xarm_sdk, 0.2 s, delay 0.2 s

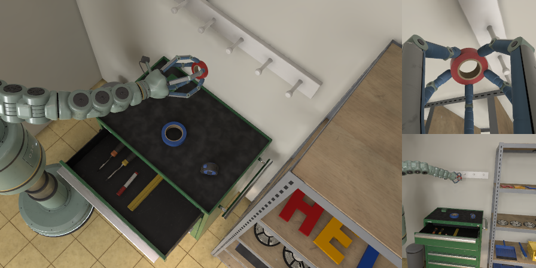R 808 106 1433, 88 44 -19, 48 -85 21, 53, tips 0 -32 191, 30 -10 191, 19 26 190, -21 28 192, -32 -10 191. Camera 697 -581 2495, 9 39 -92, 99 -8 7
arm.set_servo_cartesian([808.5, 106.4, 1432.9, 132.4, -73.5, 75.5])
arm.set_gripper_position(249)
arm.move_thumb(0.0, -31.6, 191.3)
arm.move_index(30.4, -9.9, 191.1)
arm.move_middle(18.8, 25.9, 190.2)
arm.move_ring(-20.6, 28.3, 191.6)
arm.move_little(-32.2, -10.5, 190.9)

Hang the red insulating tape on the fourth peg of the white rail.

arm.set_servo_cartesian([862.7, 122.1, 1480.5, 99.6, -81.0, 103.8])
arm.set_gripper_position(179)
arm.move_thumb(0.0, -0.9, 180.0)
arm.move_index(-8.6, 0.1, 174.1)
arm.move_middle(-3.2, -1.1, 178.2)
arm.move_ring(2.5, -8.7, 173.7)
arm.move_little(6.9, 2.6, 175.9)
